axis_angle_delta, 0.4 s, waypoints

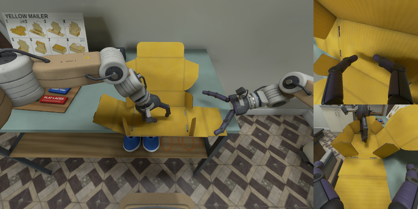R 446 -204 62, 1 92 -38, 100 -1 0, 126, tips 0 -101 127, 0 101 129. L 438 -17 28, 10 -42 -90, -20 88 -43, 37, tips 0 26 145, 0 -28 147. Base. Head 0 50. Camera 101 -3 517, 64 0 -77, 0 -100 0

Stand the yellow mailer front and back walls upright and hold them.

right position: 1.2 3.9 -3.7; rotation: -0.37 -0.07 0.93 4.0; thumb: 0.0 0.0 0.0; index: 0.0 0.1 0.0
left position: -0.2 0.3 -1.0; rotation: 0.29 0.95 0.09 0.3; gripper: 6.2; thumb: 0.0 2.5 0.3
base: 0.0 0.0 0.0
